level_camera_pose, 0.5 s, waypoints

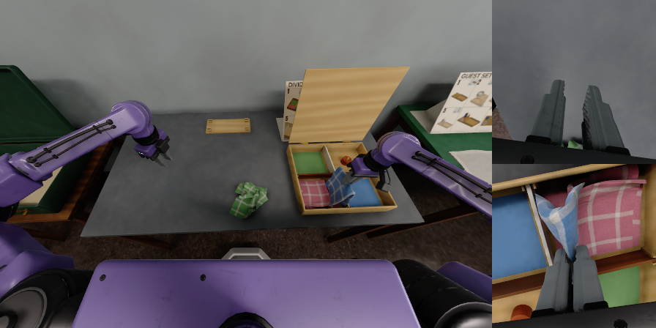R 385 561 282, -14 99 -1, -99 -14 -5, 8. L -300 507 340, 0 100 0, 31 0 95, 22. Base. Head 0 57. Camera 709, 0 84 54, 100 0 0
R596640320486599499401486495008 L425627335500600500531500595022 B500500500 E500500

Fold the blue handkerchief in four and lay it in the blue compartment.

R613648321474597499404474495004
